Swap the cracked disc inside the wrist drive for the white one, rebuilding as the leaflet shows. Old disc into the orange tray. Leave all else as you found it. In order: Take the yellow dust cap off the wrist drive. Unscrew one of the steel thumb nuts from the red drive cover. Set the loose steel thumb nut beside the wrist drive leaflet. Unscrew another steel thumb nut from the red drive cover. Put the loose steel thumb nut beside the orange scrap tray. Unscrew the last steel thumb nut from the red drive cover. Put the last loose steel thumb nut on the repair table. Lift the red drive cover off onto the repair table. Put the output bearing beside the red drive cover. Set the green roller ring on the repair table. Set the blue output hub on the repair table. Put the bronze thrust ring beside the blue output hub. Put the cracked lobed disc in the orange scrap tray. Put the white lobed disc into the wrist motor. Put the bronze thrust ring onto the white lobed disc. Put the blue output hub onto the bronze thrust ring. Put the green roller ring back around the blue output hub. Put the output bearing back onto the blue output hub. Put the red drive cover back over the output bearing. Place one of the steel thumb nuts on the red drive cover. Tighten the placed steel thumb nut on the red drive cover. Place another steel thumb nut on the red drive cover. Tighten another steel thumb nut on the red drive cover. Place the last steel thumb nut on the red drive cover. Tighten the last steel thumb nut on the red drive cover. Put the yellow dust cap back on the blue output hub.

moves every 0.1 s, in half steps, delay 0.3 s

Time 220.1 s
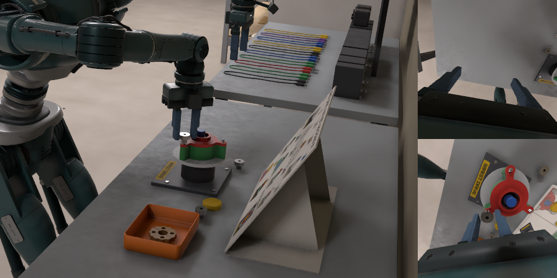C521 R499648627500600500580500559033e456580566 L532622730500600500472500404110e481576785

R500500500500382500500
R500500500502384501500
R500502500502384501500
R500500500501384498500e498498499
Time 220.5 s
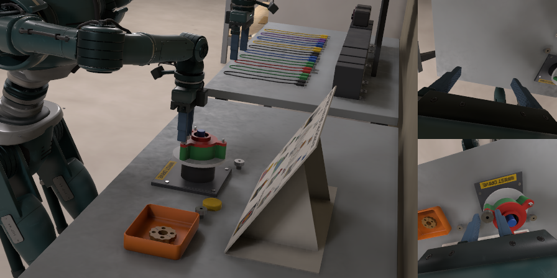C521 R499648627500600500504500600033e456581566 L532621730500600500472500404110e481576785

R500500500501384498500
R500498500500384500500
R500500500502384501500
R500500500502382501500
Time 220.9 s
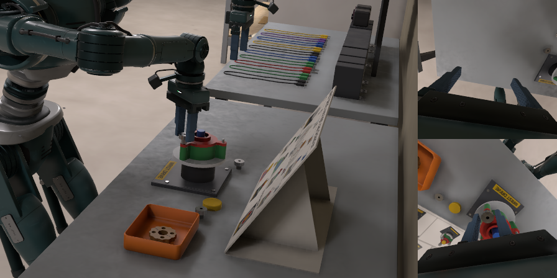C521 R499648627500600500426500567033e456582566 L532622730500600500472500404110e481576785

R501500498500382500500e500500500
R500500500501382498500
R499500502502384501500
R500502500500384500500
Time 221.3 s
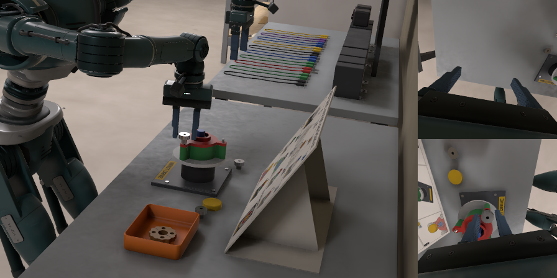C521 R499648627500600500401500484033e456583566 L532622730500600500472500404110e481576785

R500500500500384500500e500496500
R500500500500384500500
R500500500502382501500
R500500500502384501500
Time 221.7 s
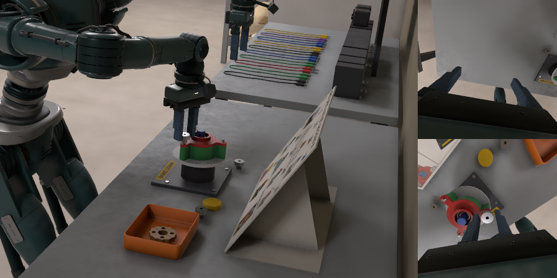C521 R499648627500600500449500414033e456583565 L532622730500600500472500404110e481576785

R501498498501384498500
R500500500501390498481e500500500
R500502500500432500500
hold
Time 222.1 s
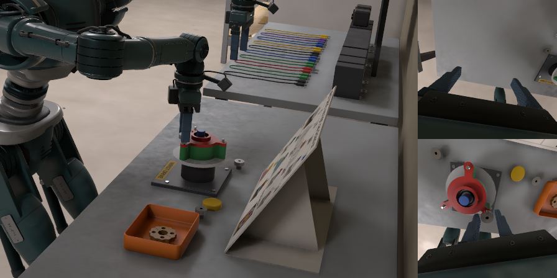C521 R499648627500600500534500406033e456585565 L532622730500600500472500404110e481576785

R501500498500496500500
hold
hold
R500500500500550500500
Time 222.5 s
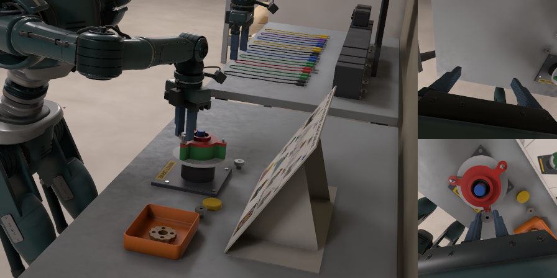C521 R498648627500600500570500428025e456584565 L532622730500600500472500404110e481576785

R500500500499600502500
R501500498499616502500
R501500498499616502500e502490504
R501500498498618499500
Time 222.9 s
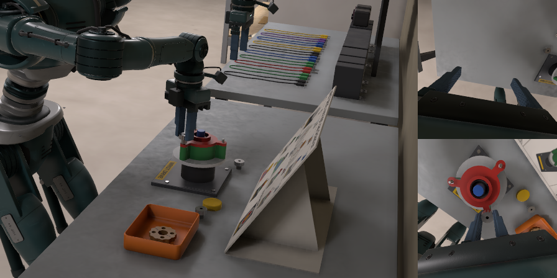C521 R498648627500600500550500413025e456584565 L532622730500600500472500404110e481576785

R501500498498618499500
R501500498497618500500
R501500498497616500500
R501500498497618500500
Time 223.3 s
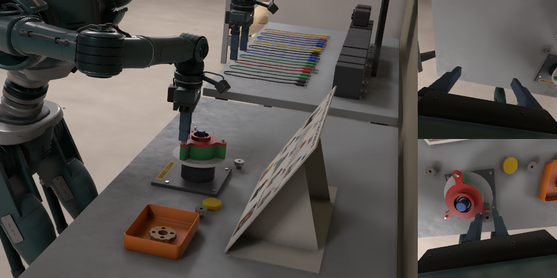C521 R498648627500600501454501411025e456583565 L532622730500600500472500404110e481576785

R501500498499616502500
R501500498499618502500e502490504
R501500498499618502500
R501500498497618500500
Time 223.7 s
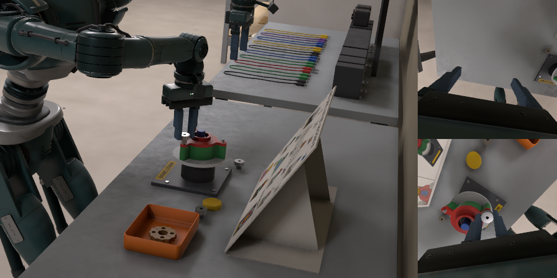C521 R499648627500600501405501469025e456583565 L532622730500600500472500404110e481576785

R501500498499616502500
R501500498499618502500
R500500500499618502500
R500500500499616502500
